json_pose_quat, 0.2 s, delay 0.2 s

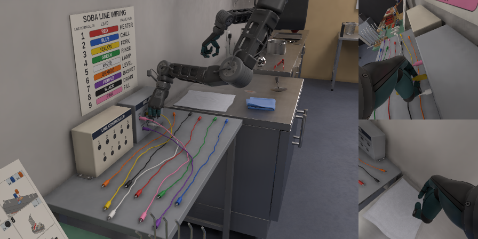R 333 -258 264, -21 1 -98, 98 0 -21, 4, tips 17 33 106, 18 61 108, 6 43 74, -10 40 66. L 517 263 97, 18 -18 -97, -2 -98 18, 0, tips 15 -41 106, 19 -50 108, 6 -46 62, -10 -43 56. Base. Camera 83 1600 672, 21 -90 -39, -97 -23 0
{"right": {"position": [0.333, -0.258, 0.264], "rotation": [0.077, -0.703, -0.703, 0.072], "gripper": 0.004, "thumb": [0.017, 0.033, 0.106], "index": [0.018, 0.061, 0.108], "middle": [0.006, 0.043, 0.074], "ring": [-0.010, 0.040, 0.066]}, "left": {"position": [0.517, 0.263, 0.097], "rotation": [0.089, 0.992, -0.004, 0.093], "gripper": 0.000, "thumb": [0.015, -0.041, 0.106], "index": [0.019, -0.050, 0.108], "middle": [0.006, -0.046, 0.062], "ring": [-0.010, -0.043, 0.056]}, "base": [0.000, 0.000, 0.000]}

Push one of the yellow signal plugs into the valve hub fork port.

{"right": {"position": [0.335, -0.258, 0.264], "rotation": [0.077, -0.703, -0.704, 0.072], "gripper": 0.005, "thumb": [0.017, 0.032, 0.107], "index": [0.017, 0.061, 0.108], "middle": [0.006, 0.044, 0.074]}, "left": {"position": [0.523, 0.264, 0.101], "rotation": [0.090, 0.991, -0.005, 0.096], "thumb": [0.019, -0.053, 0.099], "index": [0.022, -0.039, 0.100], "middle": [0.006, -0.046, 0.063]}}
